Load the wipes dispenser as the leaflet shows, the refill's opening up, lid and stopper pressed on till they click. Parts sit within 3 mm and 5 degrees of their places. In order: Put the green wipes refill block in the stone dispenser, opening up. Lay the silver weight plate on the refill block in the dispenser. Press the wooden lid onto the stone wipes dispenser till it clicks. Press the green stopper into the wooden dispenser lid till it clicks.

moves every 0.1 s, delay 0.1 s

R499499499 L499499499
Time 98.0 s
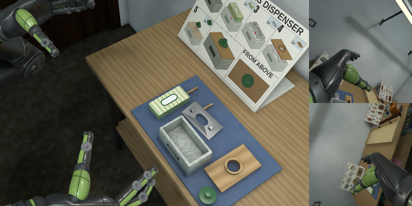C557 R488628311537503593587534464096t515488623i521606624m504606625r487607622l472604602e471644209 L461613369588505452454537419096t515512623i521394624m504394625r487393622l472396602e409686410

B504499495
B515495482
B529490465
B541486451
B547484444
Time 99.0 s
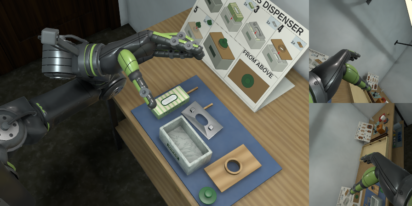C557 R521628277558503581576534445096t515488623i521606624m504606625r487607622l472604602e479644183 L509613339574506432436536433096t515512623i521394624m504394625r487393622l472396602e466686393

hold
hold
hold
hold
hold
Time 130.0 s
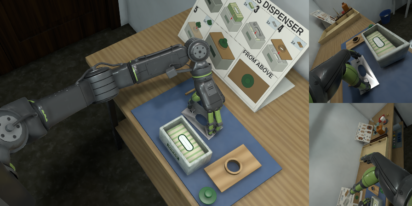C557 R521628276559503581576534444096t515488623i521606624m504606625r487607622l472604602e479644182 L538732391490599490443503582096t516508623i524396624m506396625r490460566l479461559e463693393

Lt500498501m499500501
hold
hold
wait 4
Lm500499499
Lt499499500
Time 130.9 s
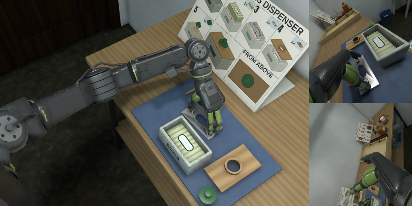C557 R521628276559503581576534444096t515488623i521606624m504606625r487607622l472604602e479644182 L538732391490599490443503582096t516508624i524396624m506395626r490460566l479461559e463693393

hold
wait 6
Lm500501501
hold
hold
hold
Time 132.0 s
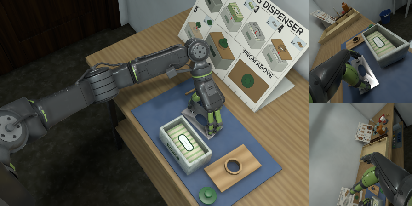C557 R521628276559503581576534444096t515488623i521606624m504606625r487607622l472604602e479644182 L538732391490599490443503582096t516508623i524396624m506395625r490460566l479461559e463693393

hold
Lt499495502i500503501m500503500
Li500508501m500504500
Lt499497501m500504500
Lt500499500m500505500
Lt500496501i500499500m500502500
Lt500486503i499503501m500505501r500500498l500500498
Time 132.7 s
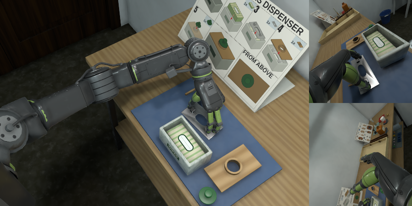C557 R521628276559503581576534444096t515488623i521606624m504606625r487607622l472604602e479644182 L538732391490599490443503582093t515509624i524404626m506398625r490460566l479461559e463693393

Lt500477503i499508501m500509501r500500497
Lt500475503i499510502m500511501r500500497l501500497
Lt499478502i500506501m500514501r500500497
L500494498i500503500r500500497l501499498
L500487498t499480502r500500497l500500498
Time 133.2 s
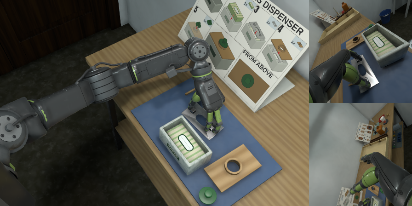C557 R520628276559503581576533444096t515488623i521606624m504606625r487607622l472604602e479644182 L538732391490599490443502582084t516503625i523413627m506395625r490460562l479461556e463693393

L499474499500500499500t499482502m500517501r500500497l500500498
L498462498l500500498
L495459493500501500500t499483501r500499497l500499498
L490462486499501502500
L485472476497502504500
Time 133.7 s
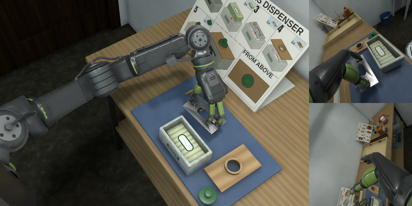C557 R520628276559503581576534444096t515488623i521606624m504606625r487607622l472604602e479644182 L537717389490599490444502583083t516502626i523413627m506395625r490459558l479460553e463689395

L479484467496504506500m500518500r500499499l500499498
L476495463496505506500
L476502463496505506500
L481505469496504506500t499482501i500501500r499499499
L486506477497503505500
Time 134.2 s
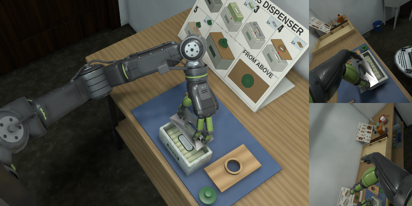C557 R521628276559503581576534444096t515488623i521606624m504606625r487607622l472604602e479644182 L525713371479597485450502586083t515503625i523414627m506395625r490458556l478458551e458693396

L492504487
hold
L499498499
hold
L499498499
L499500499499500499500
L499504498
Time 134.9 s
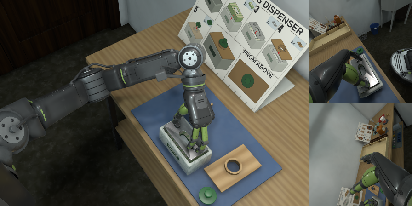C557 R521628276559503581576534444096t515488623i521606624m504606625r487607622l472604602e479644182 L523714367475595484451502587083t515503625i523414627m506395625r490458556l478458551e457696395

L499507498499500498500
L499510499
L499511499
L499511499
L499508499
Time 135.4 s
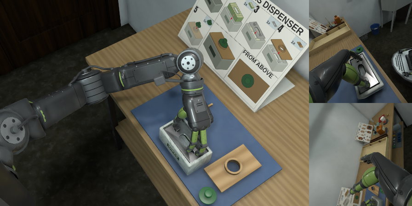C557 R521628276559503581576534444096t515488623i521606624m504606625r487607622l472604602e479644182 L523719366477596482451505587083t515503625i523414627m506395625r490458556l478458551e455698395

L499504499
L499501499
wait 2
L500499499t499484502m501515501
L500500498t500494501m500506501
Lt500501500i500499500m500499500
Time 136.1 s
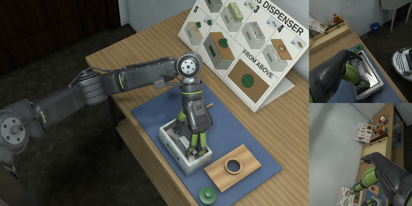C557 R521628276559503581576534444096t515488623i521606624m504606625r487607622l472604602e479644182 L523722366477596483451504587083t515503625i523414627m506395625r490458556l478458551e454699394

L500499498t500502500i500497500m500498500
L500497498t499503500i500496501
L500494498
L500489498500499500500i500499500
L500485498499497501500t500499500
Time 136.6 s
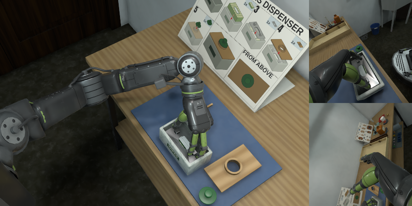C557 R521628276559503581576534444096t515488623i521606624m504606625r487607622l472604602e479644182 L523722366477596482451505587090t515507624i523410628m506395625r490458556l478458551e455699394

L503485499497493502500m499499500
L507486499495489504500t500501500i500492500m500501500r500502502l500501501
L512488497493486505500t500502500i500490499m500503500r500502506l501502505
L517490495493484506500t500502500i500491499l500501504
L522491494493483506500i500495499l501502504
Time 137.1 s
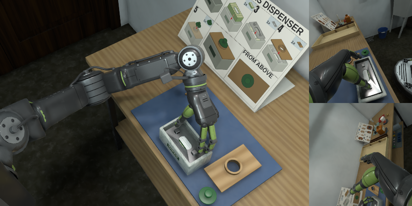C557 R521628276559503581576534444096t515488623i521606624m504606625r487607622l472604602e479644182 L528714365475592469435508576095t515508624i523401626m506396625r490460560l478460554e456698394

L525492493493483505500t500501500r500500502l501501504
L527494492493484505500i501497499r500500502l501500504
L529496491493484506500r500500502
L529498491494484506500r500500502
L529500491494483505500r500500502l500500501
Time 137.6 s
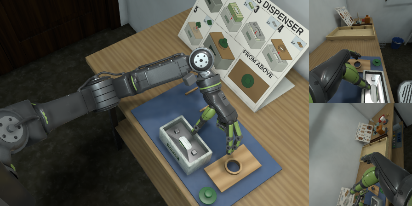C557 R521628276559503581576534444096t515488623i521606624m504606625r487607622l472604602e479644182 L543711360478583450415508551096t515509624i524397625m506396625r490460564l479461559e464698389

L526503491493483505500r500500502
L523507490493484505500
L519511491494484505500
L515514492494485505500
L510514494495488504500
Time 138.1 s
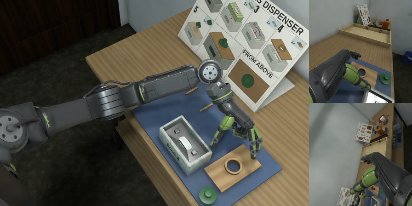C557 R521628276559503581576534444096t515488623i521606624m504606625r487607622l472604602e479644182 L557715355487574434403503523096t515509624i524397625m506396625r490460566l479461560e468700383

L506513495497492502500
L502507497499496501500
hold
hold
hold
Lt500501500i498500500m500507500
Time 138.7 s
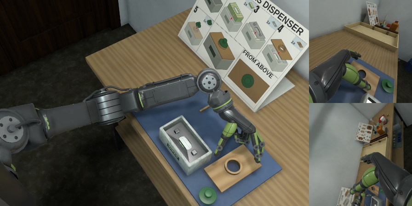C557 R521628276559503581576534444096t515488623i521606624m504606625r487607622l472604602e479644182 L559720354491571430401500513096t515509624i524397625m506396625r490460566l479461560e467703381

Li496499500m499526494
Lt500502499i493498499m499549475
Lt500502499i493498499m500549455
Lm501528462
Lm501509480
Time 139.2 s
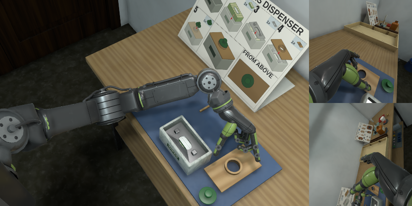C557 R521628276559503581576534444096t515488623i521606624m504606625r487607622l472604602e479644182 L559720354491571430401500513072t515511623i516395624m505453589r490460566l479461560e467703381

Lm501502493
Lm501501495
Lm500500496
hold
Lt500485501i500509501
Lt500482501i500512501
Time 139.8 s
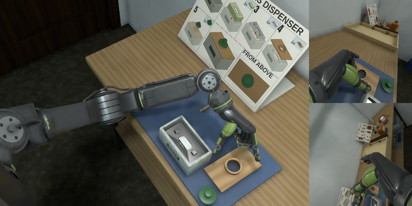C557 R521628276559503581576534444096t515488623i521606624m504606625r487607622l472604602e479644182 L559720354491571430401500513071t515512623i515395624m506456575r490460566l479461560e467703381

Lt500485501i500513501
Lt500493500i500512500
Lt500495500i500505500
Li500504500
Lt500495500i500503500
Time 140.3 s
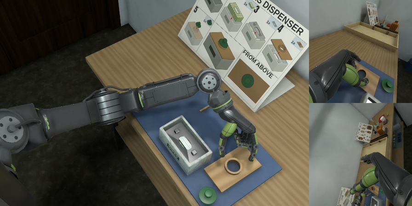C557 R521628276559503581576534444096t515488623i521606624m504606625r487607622l472604602e479644182 L559720354491571430401500513042t515492624i515414625m506456575r490460566l479461560e467703381

Lt500499500i500502500
L499503499t500494500i500506500m500500499r500500499l500500499
L499513497500499499500t500501500i499500500m500500499r501500500l501500500e496504500
L498521496i500499500m501500500r500500501
L498522496m500500501r500500501
L499519496
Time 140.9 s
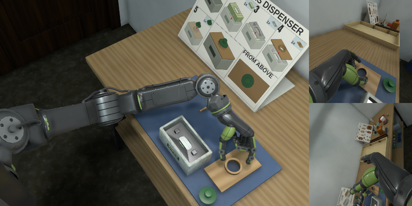C557 R521628276559503581576534444096t515488623i521606624m504606625r487607622l472604602e479644182 L559724353492571430401501512036t515488624i515418626m506456574r490460566l479461560e466705381

L499512496
L499506498
hold
L499500499
hold
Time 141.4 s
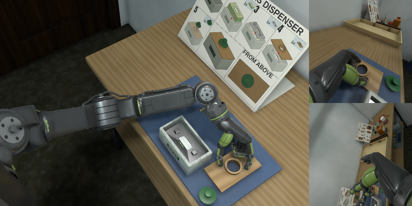C557 R521628276559503581576534444096t515488623i521606624m504606625r487607622l472604602e479644182 L559731352492571430401501512039t516490624i515416626m506456575r490460566l479461560e465707379

hold
Lt499489500i500509500
Lt499487500i500512500
L498500498i500511500
Lt499496499i500503499m500500499r500500499l500500499
Lt500490498i501510498m500500497r500500497l500500498
Lt501484497i502516497l500500497
L499498499m500500497r500500497
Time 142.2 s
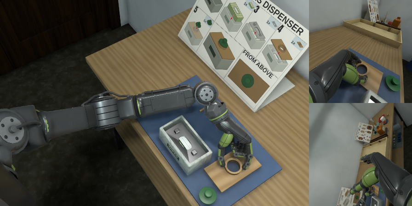C557 R521628276559503581576534444096t515488623i521606624m504606625r487607622l472604602e479644182 L559731352492571430401501512029t516483624i515423625m506456573r490460565l479461559e465707379

L498491499500498500500t500482497i502518497m500500497r500500497l501500497
L497482500500495500500i501518497m500500497r500500497
L496471501500490499500m500500497r500500497l500500498
L493466502500486500500m500500497r500500497l500500498
L490465502500483500500
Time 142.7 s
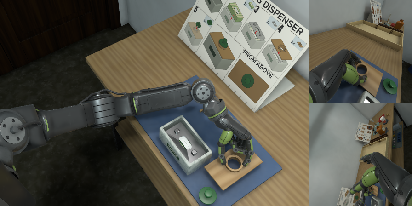C557 R521628276559503581576534444096t515488623i521606624m504606625r487607622l472604602e479644182 L559725352498571429400501504027t515482624i515424625m506456568r490460560l479461555e461708382

L489467503500482500500m500500497r500499498l500499498
L487471504500482500500
L484476504499482500500t502482497m500500497r500499498l500499498
L482481504499482500500
L481485505500482500500m500499498r499499499l500499499
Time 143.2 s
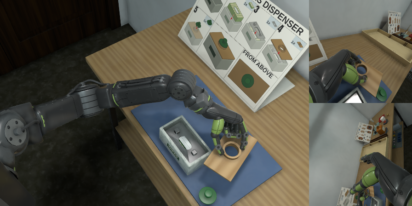C557 R521628276559503581576534444096t515488623i521606624m504606625r487607622l472604602e479644182 L553709354521571433404501471027t515482624i515424625m506456564r490459557l479459552e450708390

L479488506500482500500
L478492506499482501500
L478495506499481501500r500498499
L478498506500481500500
L478500506500482500500
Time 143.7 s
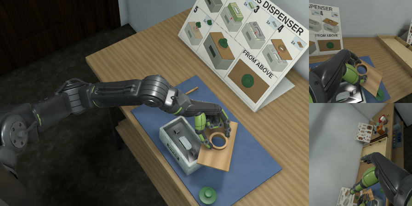C557 R521628276559503581576534444096t515488623i521606624m504606625r487607622l472604602e479644182 L543704358543570443420501440028t515482624i515424625m506455562r490458556l478459551e440710393

L478502506500482501500
L479504506500482501500
L480506505500482501500
L481508504500482501500
L482509503500482501500
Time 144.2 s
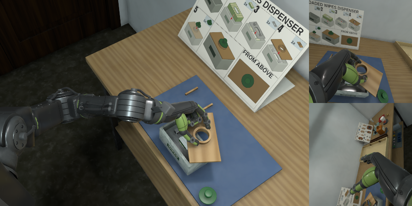C557 R521628276559503581576534444096t515488623i521606624m504606625r487607622l472604602e479644182 L533705362559570459442500419028t515482624i515424625m506455562r490457556l478458551e433717389

L483508503500481500500
L485508502500481501500
L488509501500482501500
L491508500500484501500e507508488
L493507500500488501500
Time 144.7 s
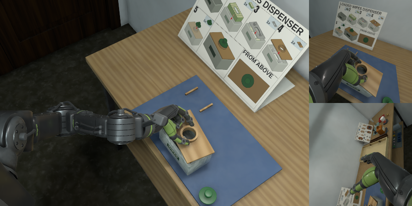C557 R521628276559503581576534444096t515488623i521606624m504606625r487607622l472604602e479644182 L524710366570570483476500403028t515482624i515424625m506455562r490457556l478458551e432723381

L496505500501492501500
L498502499
L499499499500499500500
hold
hold
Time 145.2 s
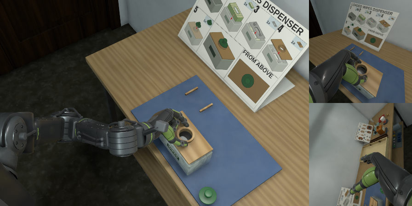C557 R521628276559503581576534444096t515488623i521606624m504606625r487607622l472604602e479644182 L523712366571570492490500401028t515482624i515424625m506455562r490457556l478458551e434725378

L499501499
L500504499500499500500
L500507498
L500509498501499500500
L499510499
L499511500
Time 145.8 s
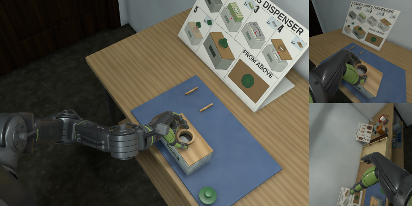C557 R521628276559503581576534444096t515488623i521606624m504606625r487607622l472604602e479644182 L523716366571570494491500400028t515482624i515424625m506455562r490457556l478458551e433726377

L499513500
L500514500
hold
L501512499
L501507499
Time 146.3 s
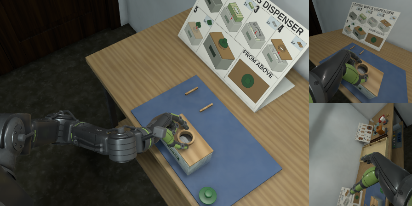C557 R520627275559503581576533444096t515488623i521606624m504606625r487607622l472604602e479644182 L522716366573568494491502400028t519482624i517424626m506455562r490457556l478458551e430726377

L501501499e507499501
L501497499e508498502
L500494499
L499494499
hold
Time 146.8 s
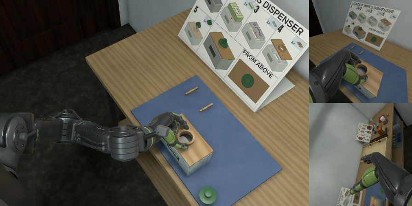C557 R521628276559503581576534444096t515488623i521606624m504606625r487607622l472604602e479644182 L523716366571570494491501400028t516482624i515423625m506455562r490457556l478458551e433726377

hold
L499496500t501491499i501509499
Lt501500500i501500500
L498497499500500500500t500502500i500498500
Lt499505500i500494500
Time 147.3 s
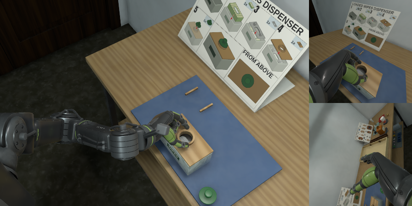C557 R520628276559503581576534444096t515488623i521606624m504606625r487607622l472604602e479644182 L523715366571570494491500400027t516481624i515424625m506455562r490457556l478458551e434726377

Lt499509500i500491500m500501503r500501502l500501501
Li500494500m500501507r500504503l501503503
L500499500m500502507r500501505l501502505
Lm500500506r500501504l500501503
L499493498i500501500m500500505r500499505l500500502
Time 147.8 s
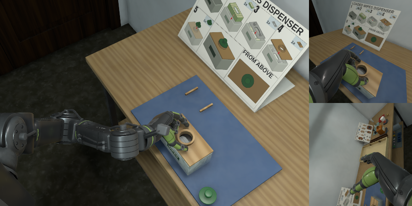C557 R521628276559503581576534444096t515488623i521606624m504606625r487607622l472604602e479644182 L523715366571570494491500400039t515490624i515415626m506457569r490460559l479461554e434726377

L499484495500500499500l500500502
L501478488500500497500m500500502r500500503
L503477479500500496500l501500502
L506483469499501495500m500500501r500500502e526501483
L508493461499501495500r500501501l500500502e520507471
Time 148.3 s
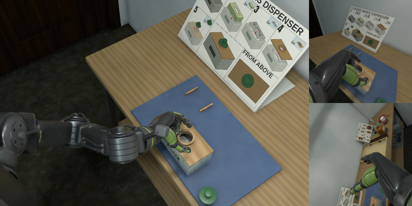C557 R521628276559503581576534444096t515488623i521606624m504606625r487607622l472604602e479644182 L524707361573568494491500400040t515491624i515416626m506457574r490459565l479461557e441726374

L508504457500500496500e509517454
L508512456500500496500l500500501e497522443
L509518459500500497500e491519449
L509521464500501497500e493510469
L509521472e497503488
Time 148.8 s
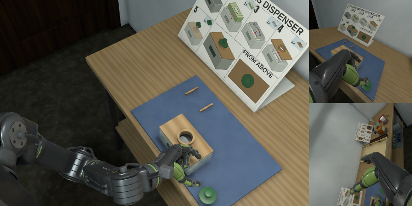C557 R521628276559503581576534444096t515488623i521606624m504606625r487607622l472604602e479644182 L529710339578562493491500400040t515491624i515416626m506457574r490460566l478461559e445733351

L507519481e499501494
L504512489e499501496
L501505495
hold
hold
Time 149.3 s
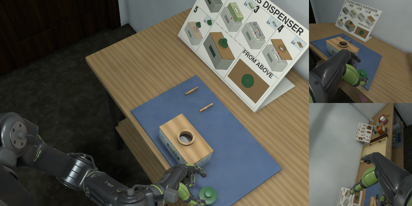C557 R521628276559503581576534444096t515488623i521606624m504606625r487607622l472604602e479644182 L533718330579561492490500400040t515491624i515416626m506457574r490460566l479461559e444735346

L499499501
hold
hold
L499499502
hold
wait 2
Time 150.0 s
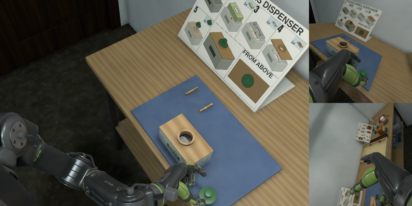C557 R521628276559503581576534444096t515488623i521606624m504606625r487607622l472604602e479644182 L533718330579561492490500401040t515491624i515416626m506457574r490460566l479461559e444735347

Lt500488500i501511500
hold
Lt500489500i500510500
Lt500497499i500504499m500500499
Lt500499500i500502500m500499500
Lt500498499i500505499
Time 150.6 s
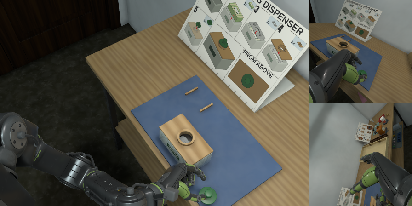C557 R521628276559503581576534444096t515488623i521606624m504606625r487607622l472604602e479644182 L533718330579561492490500401021t515479624i515428625m506457574r490460566l479461559e444735347

Lt500491499i501511498m500500498r500499498l500499498
Lt500498500i500502500m500501500r500499500l501500500
L501504501t499502501i499496501m500500501r500500501
L504512501t500504501l500500501
L507517501
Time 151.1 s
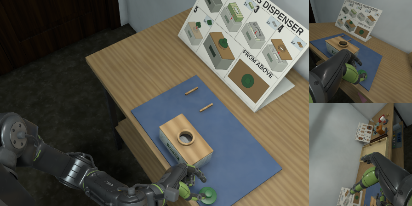C557 R521628276559503581576534444096t515488623i521606624m504606625r487607622l472604602e479644182 L533719330579561492490500401016t515475624i516432625m506457574r490459565l479461559e444735347

L508520500t500501500
L507518500i500499500
L505514500e498500502
L503509500e499499503
L502506500e499500501
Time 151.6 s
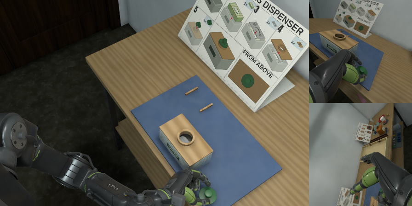C557 R521628276559503581576534444096t515488623i521606624m504606625r487607622l472604602e479644182 L537729330579561492490500400020t515478624i515429625m506456574r490460566l478461559e441735347

L501503500
hold
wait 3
L499498500
L499498499
hold
